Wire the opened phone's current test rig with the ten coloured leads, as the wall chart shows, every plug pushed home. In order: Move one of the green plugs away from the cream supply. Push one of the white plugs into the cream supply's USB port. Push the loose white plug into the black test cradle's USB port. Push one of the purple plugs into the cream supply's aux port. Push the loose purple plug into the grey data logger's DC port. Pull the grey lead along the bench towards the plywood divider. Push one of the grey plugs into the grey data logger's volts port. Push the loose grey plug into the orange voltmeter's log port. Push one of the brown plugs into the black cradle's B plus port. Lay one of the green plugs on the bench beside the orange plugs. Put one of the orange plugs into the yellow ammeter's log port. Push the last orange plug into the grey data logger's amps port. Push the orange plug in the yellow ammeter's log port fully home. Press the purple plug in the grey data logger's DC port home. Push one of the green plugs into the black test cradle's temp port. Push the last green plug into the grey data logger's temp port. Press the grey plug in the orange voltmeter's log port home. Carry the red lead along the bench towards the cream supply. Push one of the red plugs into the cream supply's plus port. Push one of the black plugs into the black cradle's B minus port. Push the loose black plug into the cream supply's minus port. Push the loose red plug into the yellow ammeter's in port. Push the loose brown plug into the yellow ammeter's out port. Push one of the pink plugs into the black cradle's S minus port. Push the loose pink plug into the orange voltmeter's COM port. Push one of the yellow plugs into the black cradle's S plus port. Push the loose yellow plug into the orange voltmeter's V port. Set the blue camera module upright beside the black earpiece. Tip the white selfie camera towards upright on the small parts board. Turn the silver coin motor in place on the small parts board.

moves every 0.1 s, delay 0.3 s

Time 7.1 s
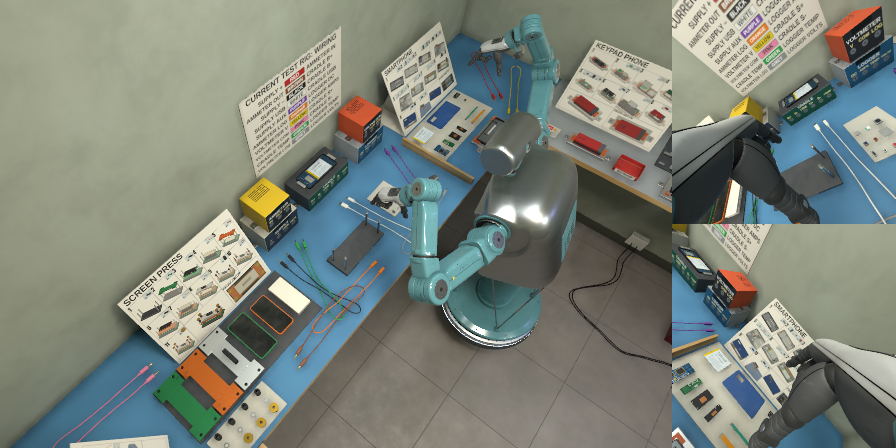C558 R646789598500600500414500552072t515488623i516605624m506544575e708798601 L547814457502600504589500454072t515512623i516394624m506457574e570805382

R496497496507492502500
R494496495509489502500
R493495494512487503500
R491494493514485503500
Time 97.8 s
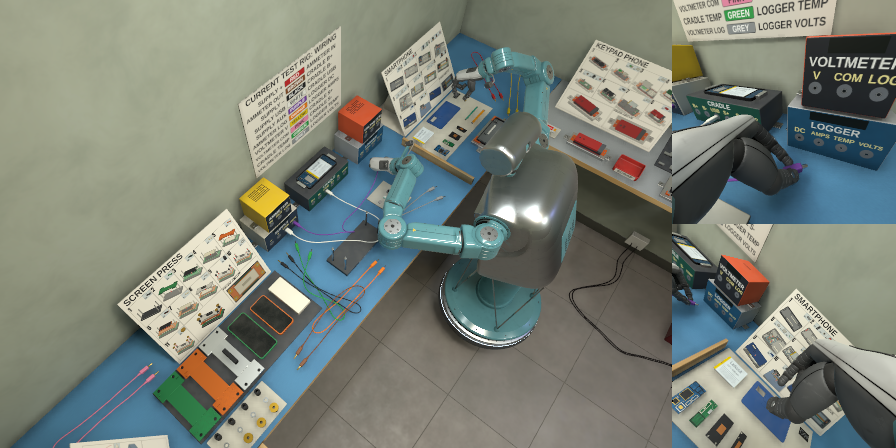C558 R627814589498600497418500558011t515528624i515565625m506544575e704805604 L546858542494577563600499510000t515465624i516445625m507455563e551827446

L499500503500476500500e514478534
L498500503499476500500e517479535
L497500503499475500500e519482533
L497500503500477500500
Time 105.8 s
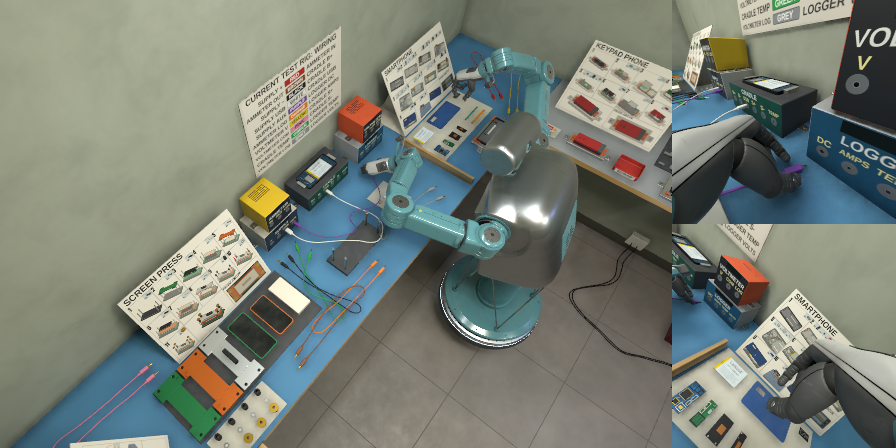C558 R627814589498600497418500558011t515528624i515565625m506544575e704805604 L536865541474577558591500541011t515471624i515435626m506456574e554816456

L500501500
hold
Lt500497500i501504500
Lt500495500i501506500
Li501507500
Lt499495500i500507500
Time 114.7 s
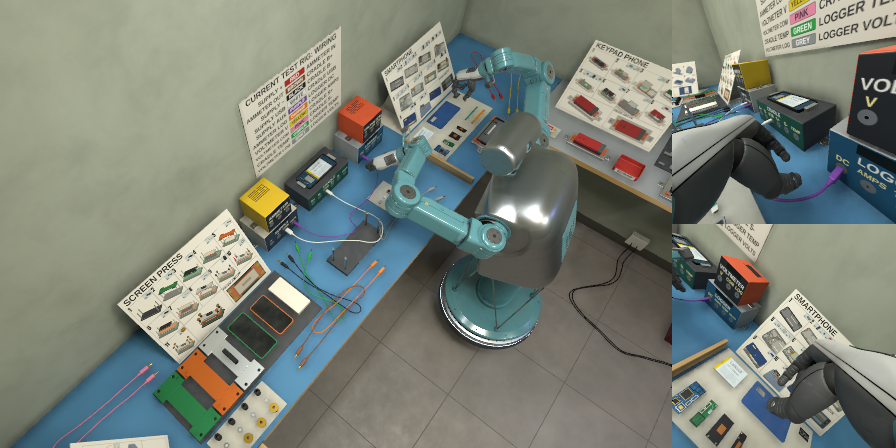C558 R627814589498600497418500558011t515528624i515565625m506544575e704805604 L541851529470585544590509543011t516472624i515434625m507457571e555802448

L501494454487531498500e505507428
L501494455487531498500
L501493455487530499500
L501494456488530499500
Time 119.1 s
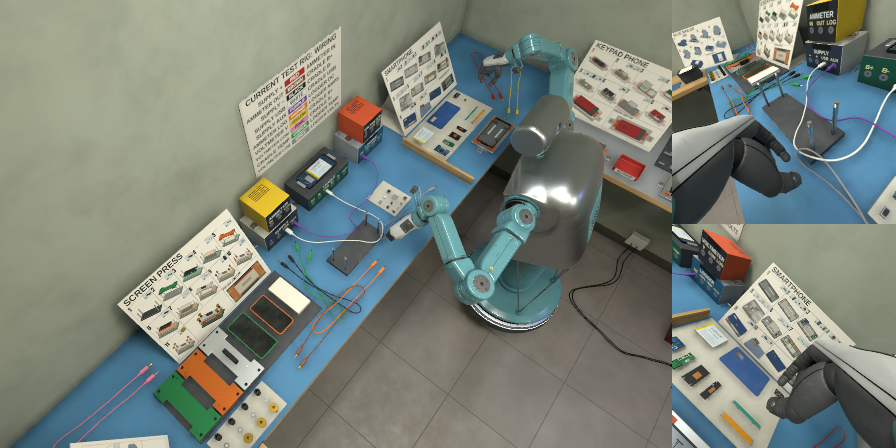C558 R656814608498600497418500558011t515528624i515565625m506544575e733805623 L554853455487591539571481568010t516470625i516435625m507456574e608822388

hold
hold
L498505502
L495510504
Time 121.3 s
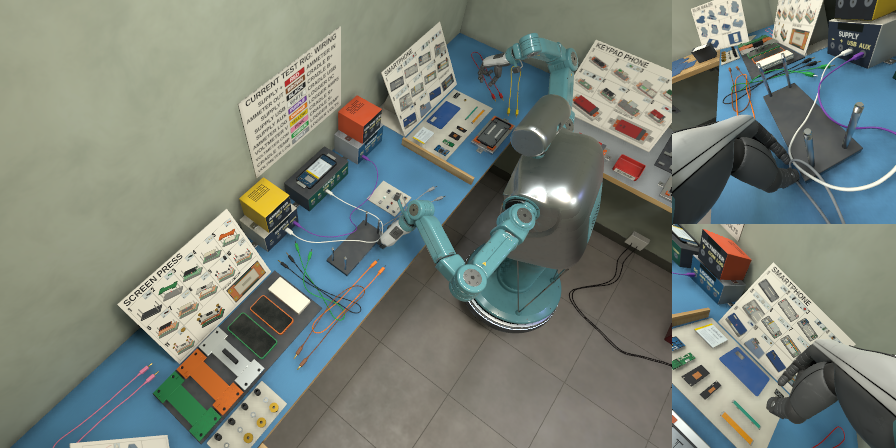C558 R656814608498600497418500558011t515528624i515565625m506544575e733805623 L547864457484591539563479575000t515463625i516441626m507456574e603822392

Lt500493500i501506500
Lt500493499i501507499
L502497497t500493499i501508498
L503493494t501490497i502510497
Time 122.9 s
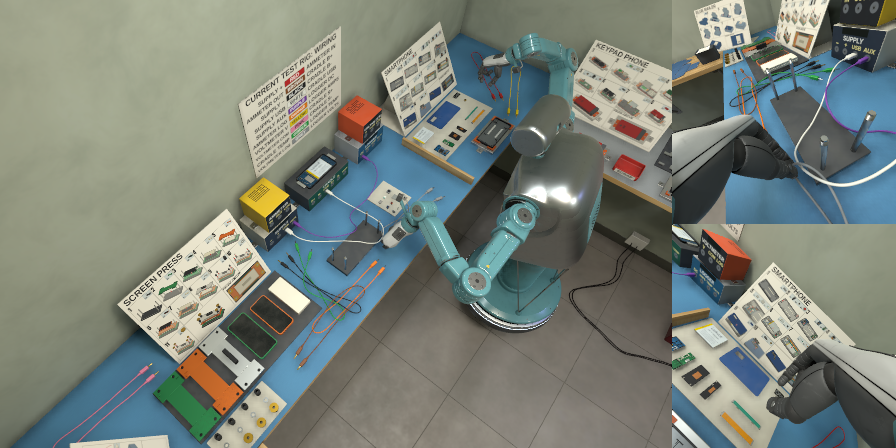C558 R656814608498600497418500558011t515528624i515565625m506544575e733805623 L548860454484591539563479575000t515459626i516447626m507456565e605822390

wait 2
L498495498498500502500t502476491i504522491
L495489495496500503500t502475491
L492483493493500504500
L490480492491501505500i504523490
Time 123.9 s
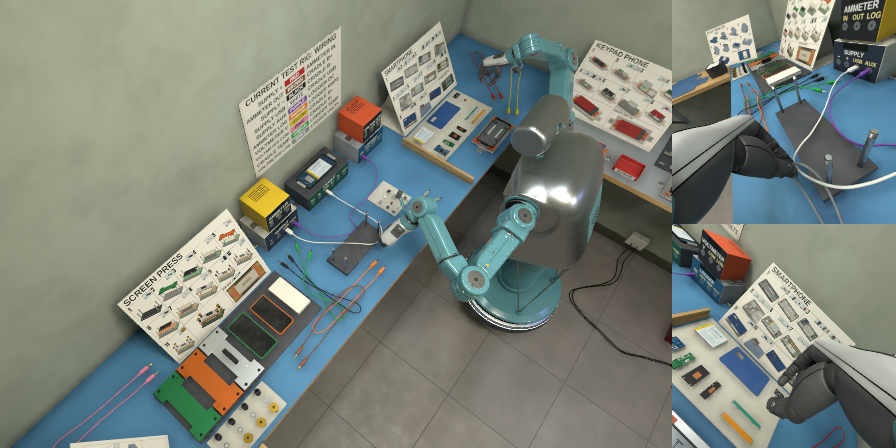C558 R656814608498600497418500558011t515528624i515565625m506544575e733805623 L544853450478593529565491575000t515458626i517446626m507455563e604820392

L487469488498514502500
L487468488499516501500
L487467488500516500500
L487467489500515500500
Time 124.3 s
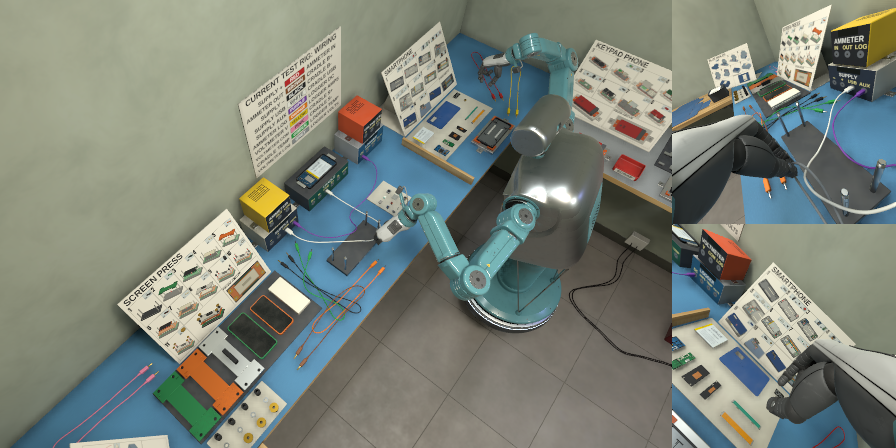C558 R656814608498600497418500558011t515528624i515565625m506544575e733805623 L539840445477594526574500567000t515458626i517446626m507455563e605820391

L488466489501513501500
L488466490502511501500
L489466490502507502500
L489467491502504502500
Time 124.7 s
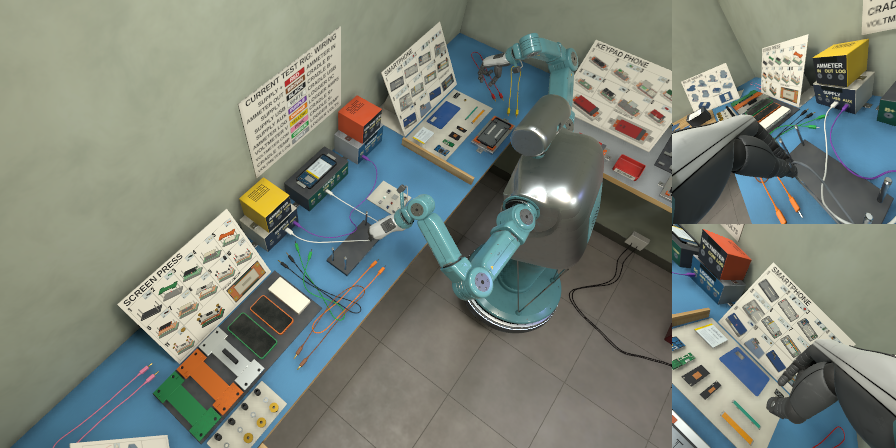C558 R656814608498600497418500558011t515528624i515565625m506544575e733805623 L533825440484594531589500547000t515458626i517446626m507455563e605818391

L490466491503501502500e494486509
L491466492504499503500e495484508
L492465493505496504500
L492466493505494503500
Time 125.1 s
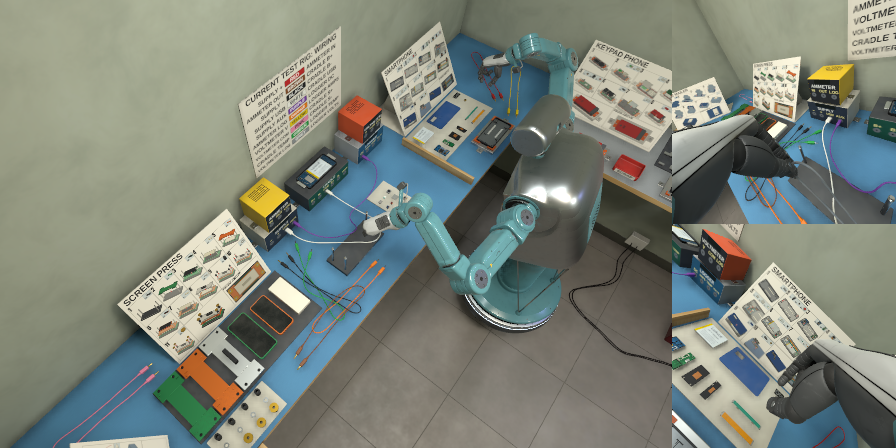C558 R656814608498600497418500558011t515528624i515565625m506544575e733805623 L529812437485593535592500540000t515458626i517446626m507455563e602813394

L491465493505494503500
L492465493505494503500
L492465493505494503500
L492466494505494503500
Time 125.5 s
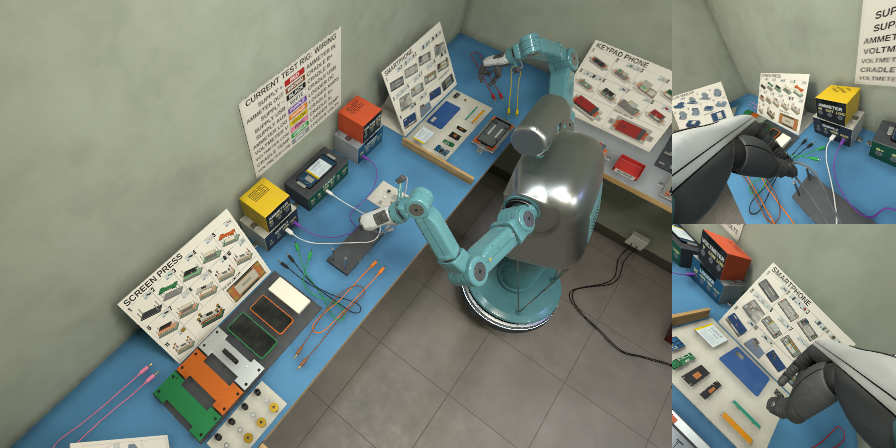C558 R656814608498600497418500558011t515528624i515565625m506544575e733805623 L525797434479589540589500545000t515458626i517446626m507455563e599806399

L492468494505494503500
L493471494504494503500
L495477495503496502500
L496485497502497502500
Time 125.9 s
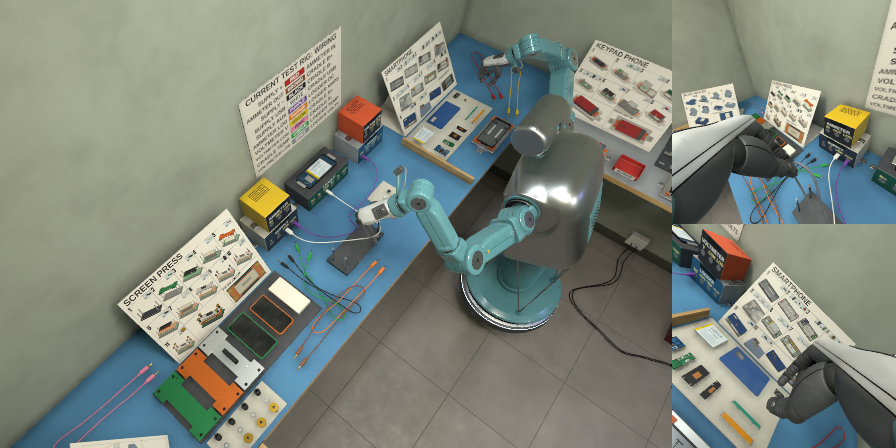C558 R656814608498600497418500558011t515528624i515565625m506544575e733805623 L521782431472585545585500552000t515458626i517446626m507455563e597798405

L498492499
hold
hold
hold
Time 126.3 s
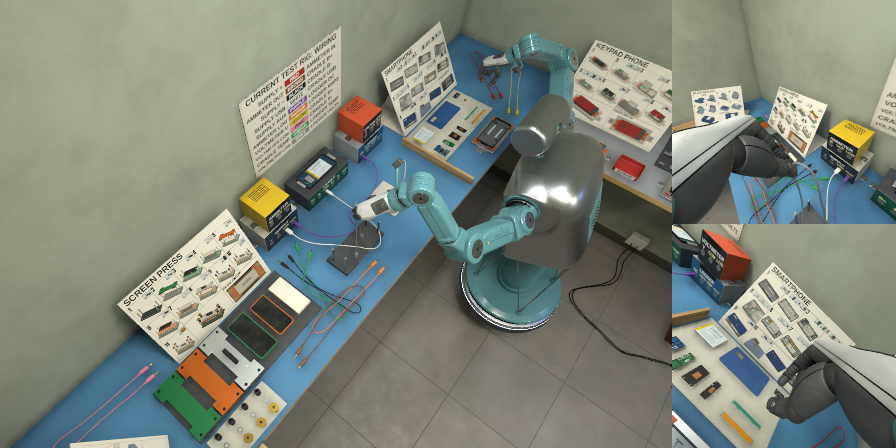C558 R656814608498600497418500558011t515528624i515565625m506544575e733805623 L519774430468582547582500557000t515458626i517446626m507455563e597793409

hold
hold
hold
hold
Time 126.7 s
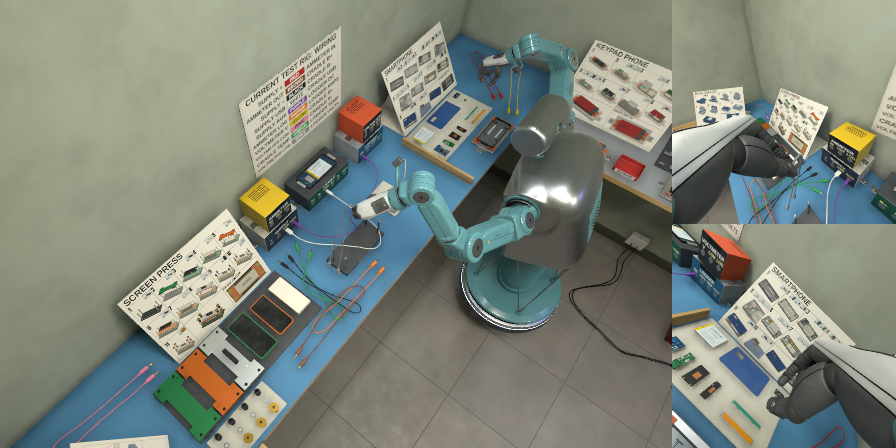C558 R656814608498600497418500558011t515528624i515565625m506544575e733805623 L519773430467582547582500557000t515458626i517446626m507455563e597793409

hold
hold
hold
hold
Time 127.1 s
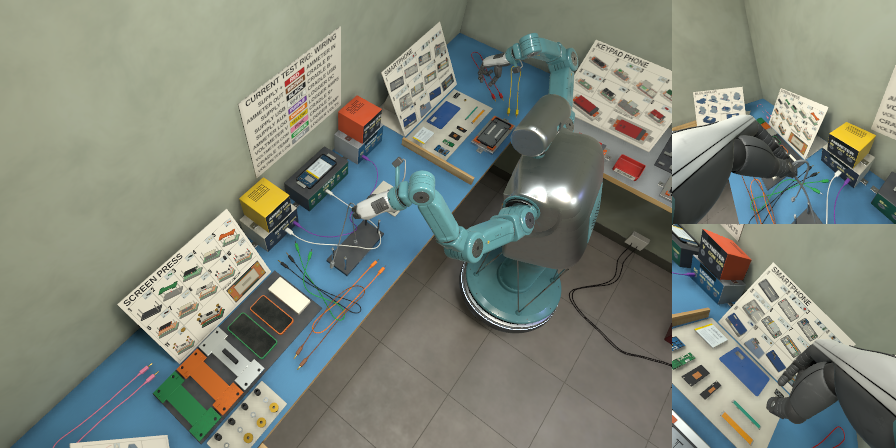C558 R656814608498600497418500558011t515528624i515565625m506544575e733805623 L519773430467582547582500557000t515458626i517446626m507455563e597793409

hold
hold
hold
hold
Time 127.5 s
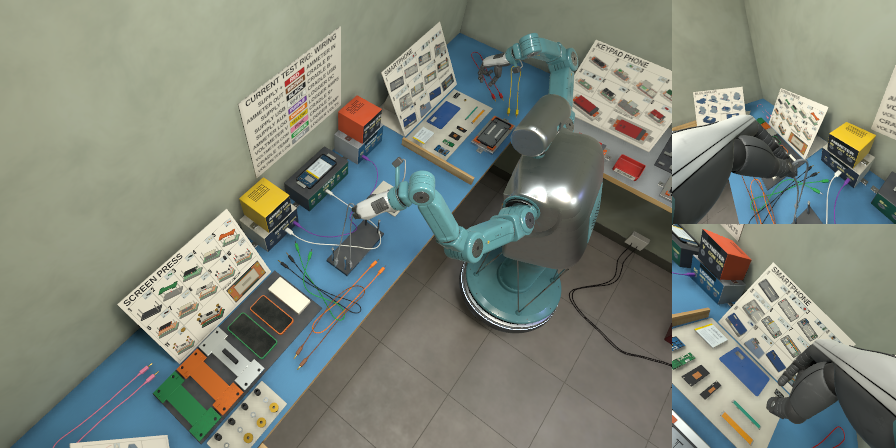C558 R656814608498600497418500558011t515528624i515565625m506544575e733805623 L519773430467582547582500557000t515458626i517446626m507455563e597793409

hold
hold
hold
hold
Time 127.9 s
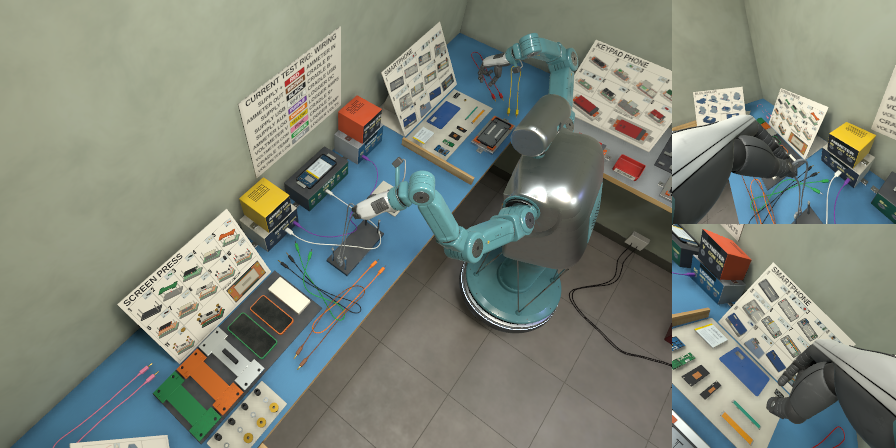C558 R656814608498600497418500558011t515528624i515565625m506544575e733805623 L519773430467582547582500557000t515458626i517446626m507455563e597793409

hold
hold
hold
hold
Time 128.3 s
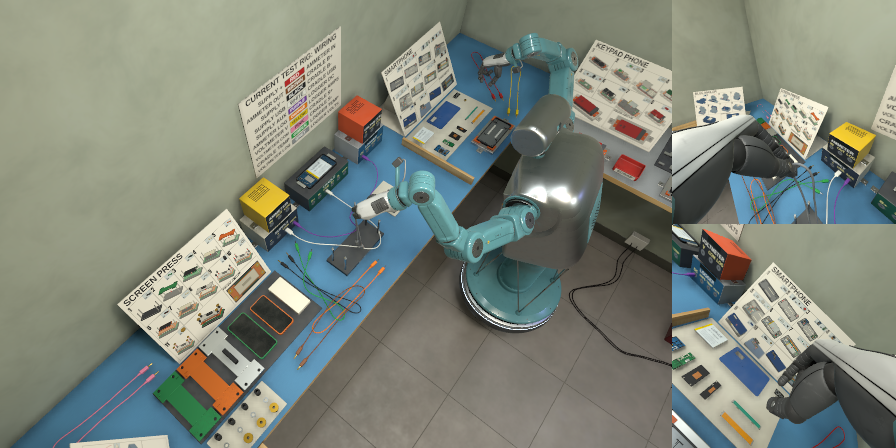C558 R656814608498600497418500558011t515528624i515565625m506544575e733805623 L519773430467582547582500557000t515458626i517446626m507455563e597793409

hold
hold
hold
hold
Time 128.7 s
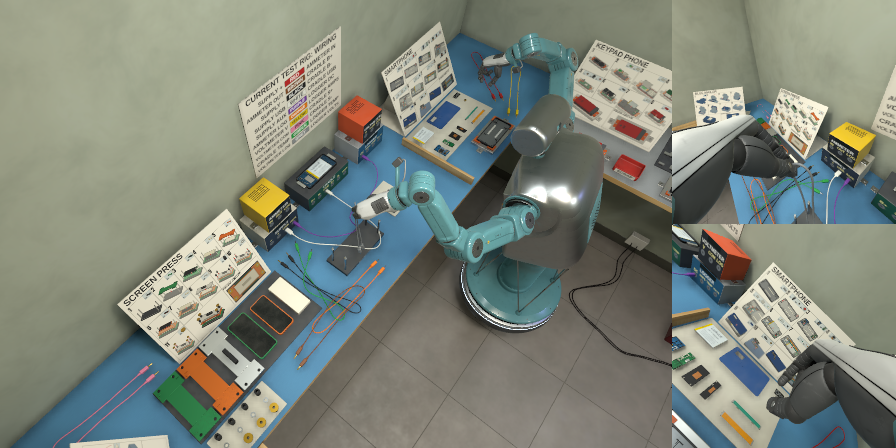C558 R656814608498600497418500558011t515528624i515565625m506544575e733805623 L519773430467582547582500557000t515458626i517446626m507455563e597793409

hold
hold
hold
hold
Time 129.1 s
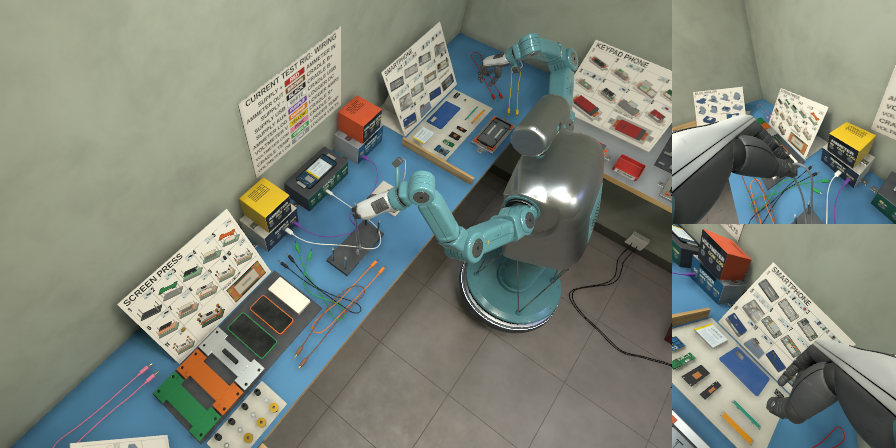C558 R656814608498600497418500558011t515528624i515565625m506544575e733805623 L519773430467582547582500557000t515458626i517446626m507455563e597793409

hold
hold
hold
hold
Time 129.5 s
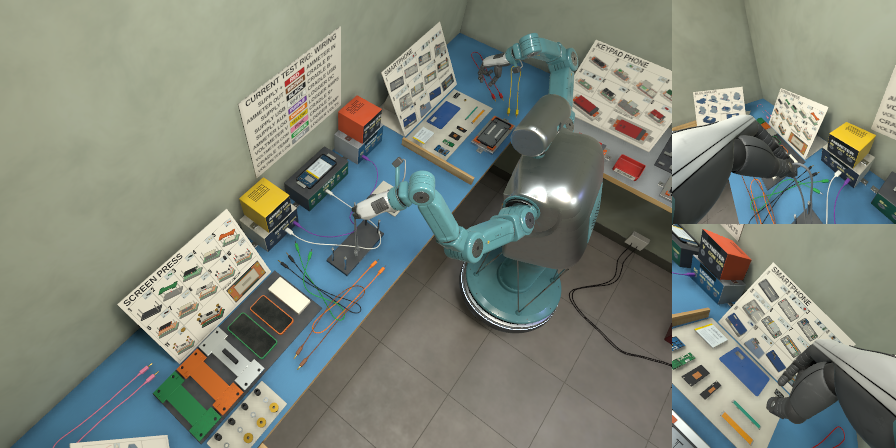C558 R656814608498600497418500558011t515528624i515565625m506544575e733805623 L519773430467582547582500557000t515458626i517446626m507455563e597793409

hold
hold
hold
hold
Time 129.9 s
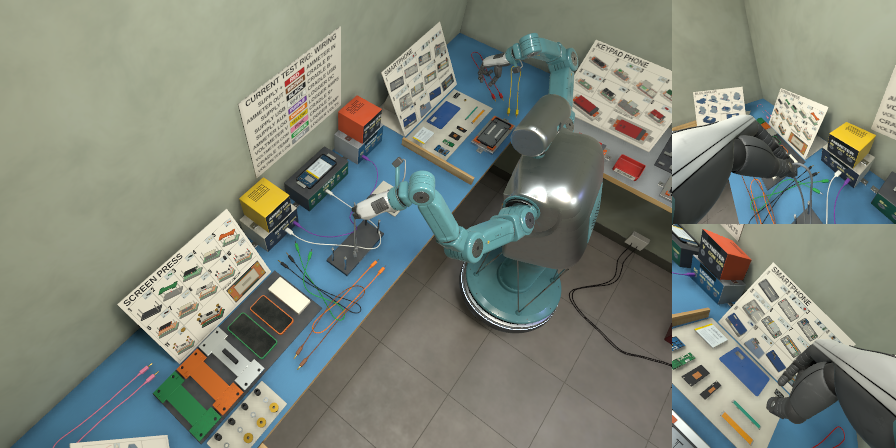C558 R656814608498600497418500558011t515528624i515565625m506544575e733805623 L519773430467582547582500557000t515458626i517446626m507455563e597793409

hold
hold
hold
hold
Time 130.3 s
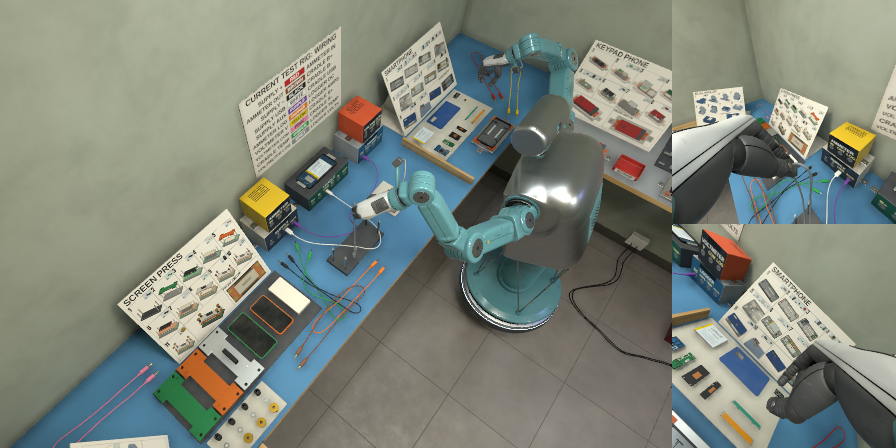C558 R656814608498600497418500558011t515528624i515565625m506544575e733805623 L519773430467582547582500557000t515458626i517446626m507455563e597793409

hold
hold
hold
hold
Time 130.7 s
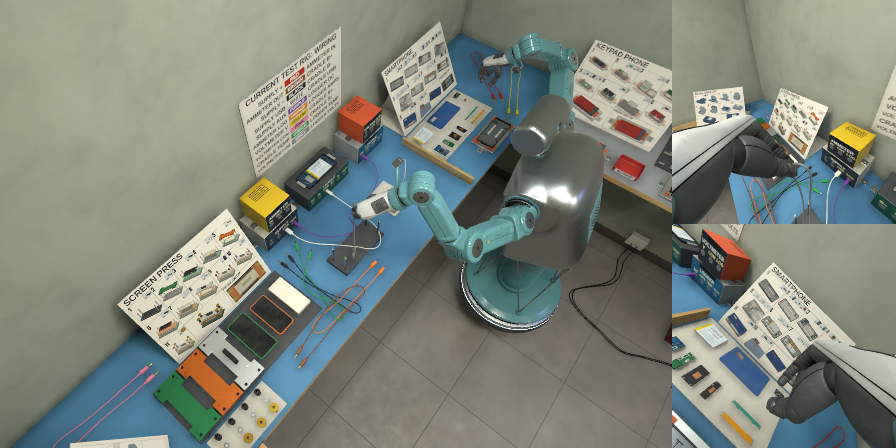C558 R656814608498600497418500558011t515528624i515565625m506544575e733805623 L519773430467582547582500557000t515458626i517446626m507455563e597793409

hold
hold
hold
hold
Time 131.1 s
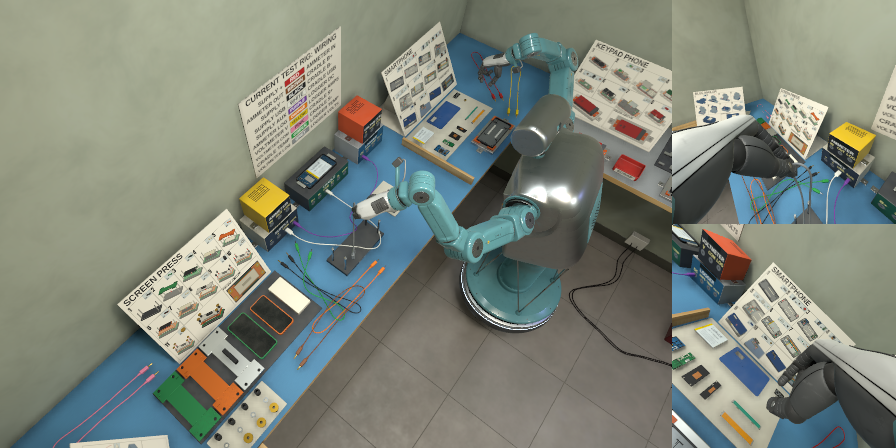C558 R656814608498600497418500558011t515528624i515565625m506544575e733805623 L519773430467582547582500557000t515458626i517446626m507455563e597793409

hold
hold
L500498500501500500500
L500496500502500501500
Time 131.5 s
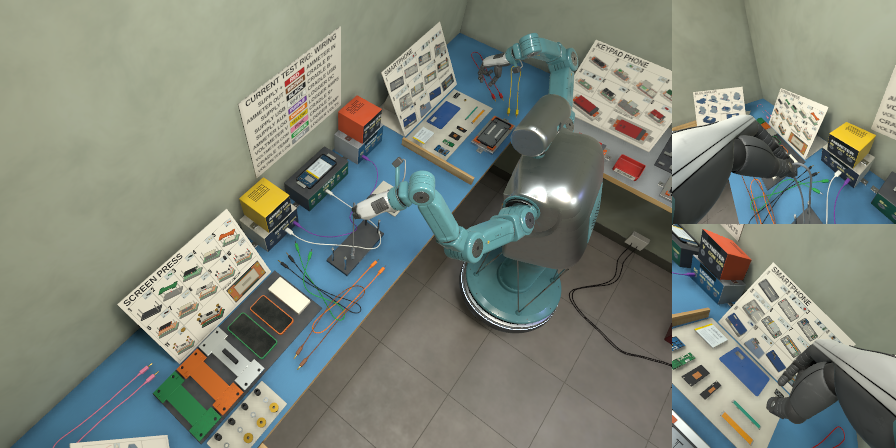C558 R656814608498600497418500558011t515528624i515565625m506544575e733805623 L519773430467582547582500557000t515458626i517446626m507455563e597793409

L502493501503500503500
L503490502505500504500
L504486503507500504500
L505483504508501505500
L507481508509502506500
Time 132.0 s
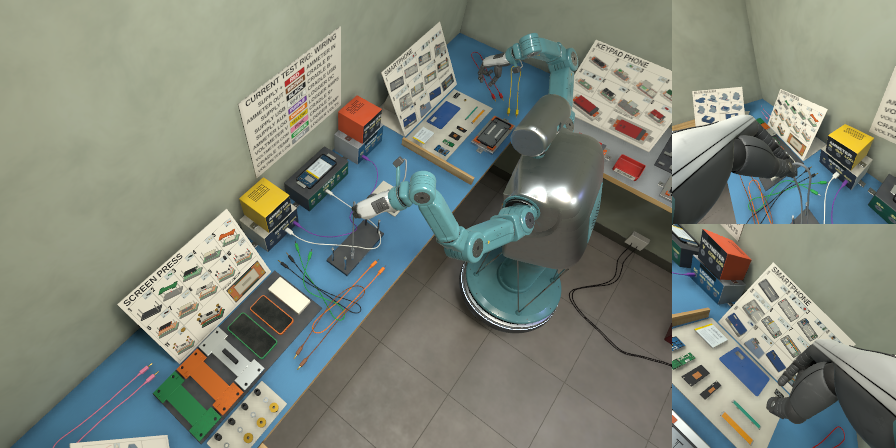C558 R656814608498600497418500558011t515528624i515565625m506544575e733805623 L519771430465579550582500557000t515458626i517446626m507455563e597793409

L508480512510503506500
L510480517510504506500
L512479522510506506500
L514480527511507506500
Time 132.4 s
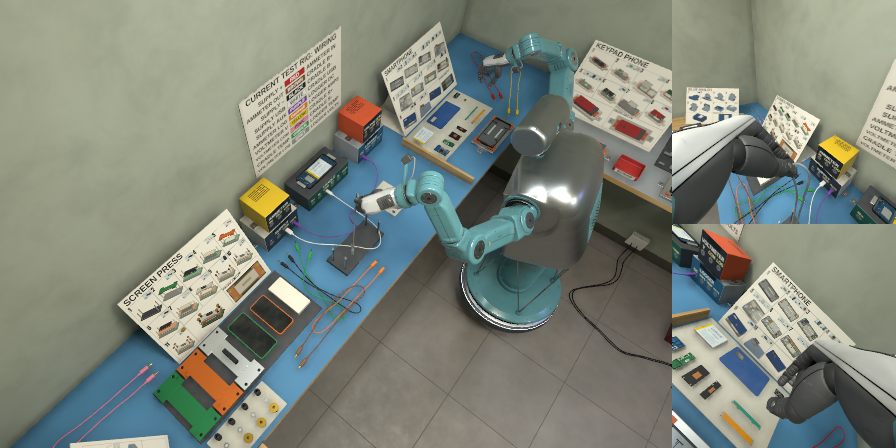C558 R656814608498600497418500558011t515528624i515565625m506544575e733805623 L522764433461570560583500555000t515458626i517446626m507455563e598793408

L516480532511509506500
L517481536510510505500
L518482541509511504500
L519486546507512503500
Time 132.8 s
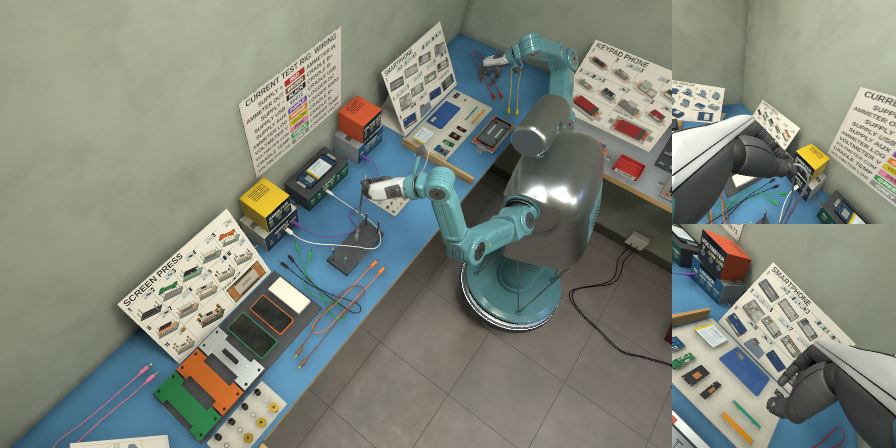C558 R656814608498600497418500558011t515528624i515565625m506544575e733805623 L527754444461556573588499548000t515458626i517446626m507455563e598793408

L519490550506513503500
L518495553504514502500
L517499555502514501500
L516502557501513500500
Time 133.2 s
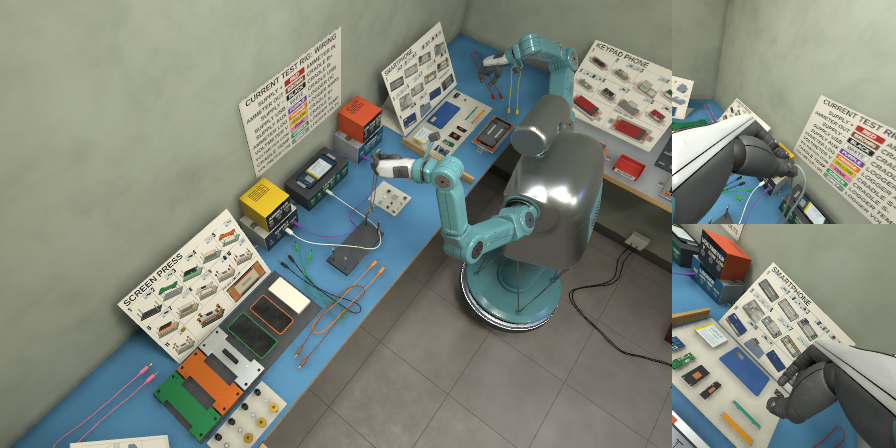C558 R656814608498600497418500558011t515528624i515565625m506544575e733805623 L535747462471545584594500533000t515458626i517446626m507455563e596793411

L515505558500512500500
L513506558500512500500
L511507558501511500500
L510509558501509500500
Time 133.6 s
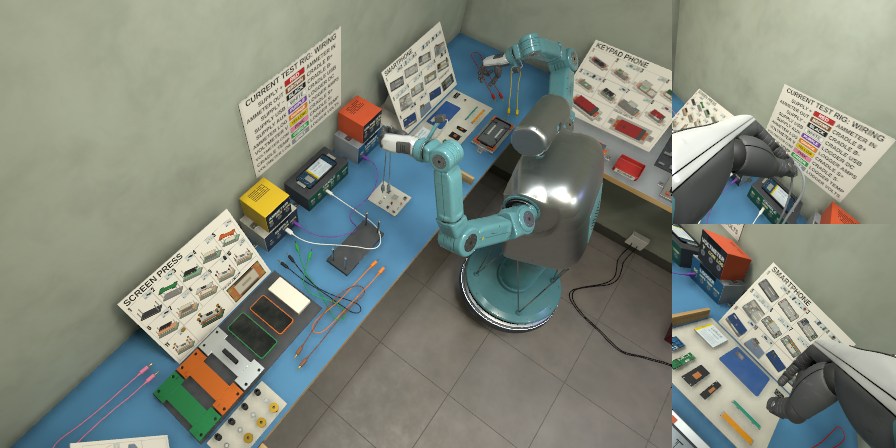C558 R656814608498600497418500558011t515528624i515565625m506544575e733805623 L543747486487542590599500514000t515458626i517446626m507455563e592792419

L509511557500508500500
L508512556500508500500
L507513555500509500500
L506516552500509500500
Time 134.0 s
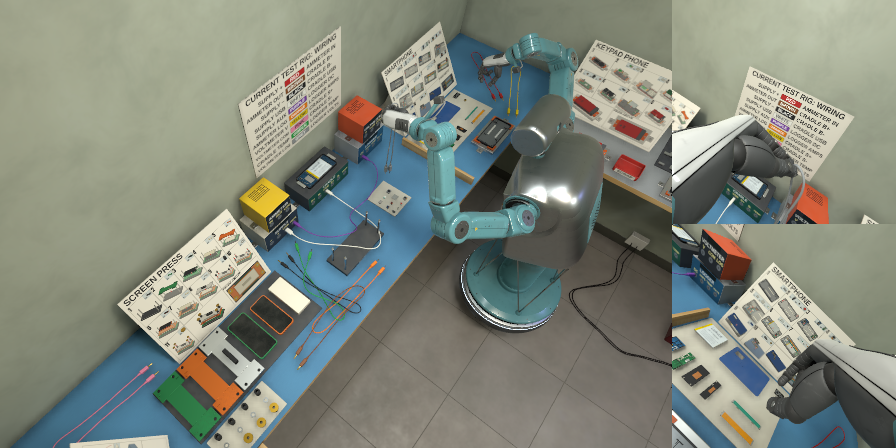C558 R656814608498600497418500558011t515528624i515565625m506544575e733805623 L549751514502542591600500498000t515458626i517446626m507455563e588791430

L506517549500509500500
L507519545500510500500
L509521541499511501500
L511522534498512501500
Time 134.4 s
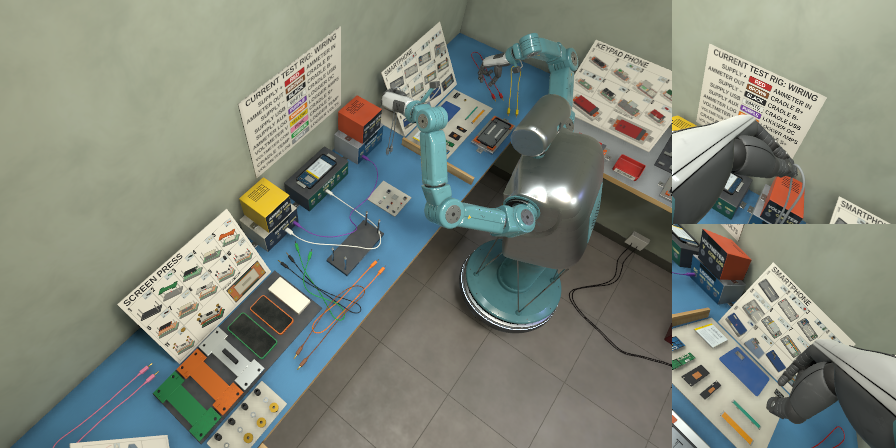C558 R656814608498600497418500558011t515528624i515565625m506544575e733805623 L552757536514543589599500485000t515458626i517446626m507455563e585792443

L513523527497513502500
L515524519496514503500
L517525513496515503500e496510504
L520526505495516503500
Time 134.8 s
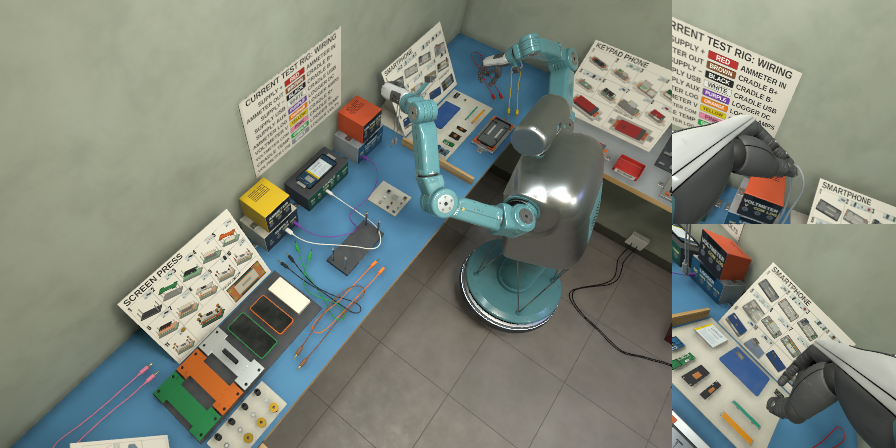C558 R656814608498600497418500558011t515528624i515565625m506544575e733805623 L557765550526545585595500470000t515458626i517446626m507455563e583796452

L523527498494517504500
L525529492493517505500
L527530488493517505500
L529530483494517505500
